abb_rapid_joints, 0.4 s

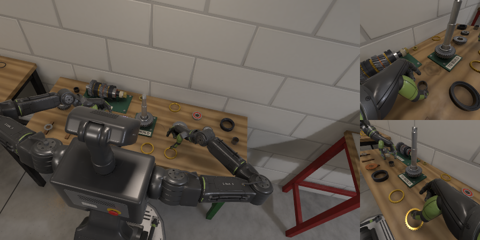R joints 59 76 -74 128 91 -37 23, 360 -155 860, -23 46 -86, 86 50 3, 35, tips 15 12 125, 15 82 126, 6 43 74, -10 40 66, -21 39 60. L joints 73 74 -89 114 100 -33 17, 425 203 841, -19 -48 -86, -93 37 -1, 31, tips 15 -15 124, 15 -79 126, 6 -44 74, -10 -40 66, -22 -39 60. Torso joints 341. Base. Camera -280 -214 1895, 60 3 -80, 20 -97 12
T_ROB_R: MoveAbsJ [59.4,76.0,-73.9,127.7,90.5,-36.8,23.5], vmax, fine, tool0;
T_ROB_R: g_MoveTo 35.2;
T_ROB_R: Set_thumb [15.1,12.5,124.6];
T_ROB_R: Set_index [14.7,82.0,125.6];
T_ROB_R: Set_middle [6.4,43.4,74.1];
T_ROB_R: Set_ring [-9.9,40.1,66.0];
T_ROB_R: Set_little [-21.3,39.0,59.5];
T_ROB_L: MoveAbsJ [72.5,74.3,-89.1,114.0,99.8,-33.0,16.5], vmax, fine, tool0;
T_ROB_L: g_MoveTo 31.4;
T_ROB_L: Set_thumb [15.0,-14.7,124.4];
T_ROB_L: Set_index [15.2,-78.6,125.6];
T_ROB_L: Set_middle [6.2,-43.5,74.3];
T_ROB_L: Set_ring [-9.8,-40.2,66.2];
T_ROB_L: Set_little [-21.5,-39.1,59.7];
Set_torso [340.7];
Set_base [0.0,0.0,0.0];

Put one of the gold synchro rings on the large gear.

T_ROB_R: MoveAbsJ [53.6,79.4,-76.6,128.2,90.5,-31.2,16.9], vmax, fine, tool0;
T_ROB_R: g_MoveTo 37.7;
T_ROB_R: Set_thumb [15.0,10.6,124.5];
T_ROB_R: Set_index [14.5,83.3,125.5];
T_ROB_R: Set_middle [6.4,43.5,74.4];
T_ROB_R: Set_ring [-9.9,40.2,66.2];
T_ROB_R: Set_little [-20.6,39.1,59.1];
T_ROB_L: MoveAbsJ [72.5,74.3,-89.1,114.0,99.7,-33.0,16.6], vmax, fine, tool0;
T_ROB_L: g_MoveTo 30.6;
T_ROB_L: Set_thumb [15.1,-14.6,124.5];
T_ROB_L: Set_index [15.2,-78.7,124.9];
T_ROB_L: Set_middle [6.2,-43.3,74.6];
T_ROB_L: Set_ring [-9.9,-40.2,65.8];
T_ROB_L: Set_little [-21.3,-39.1,59.7];
